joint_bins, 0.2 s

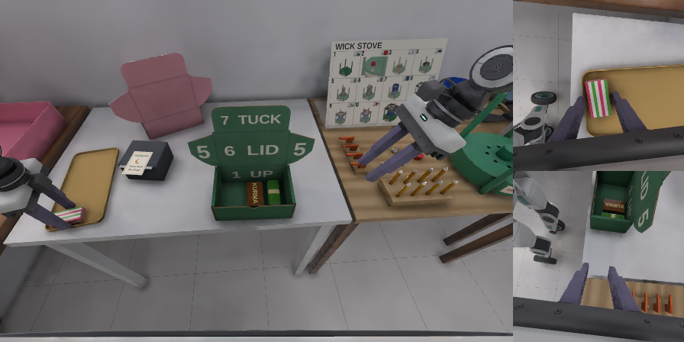R joints 92 64 -97 95 113 -73 -65, 469 -269 172, -1 42 -91, 100 2 0, 40. L joints 91 73 -119 80 95 -62 113, 421 530 25, 0 0 -100, 95 30 0, 56. Torso joints 387. Base. Head 0 52. Camera 146 0 570, 62 0 -78, 0 -100 0

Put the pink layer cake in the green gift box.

128 128 128 128 128 128 128 79 128 128 128 128 128 128 128 105 128 128 128 128 128 128
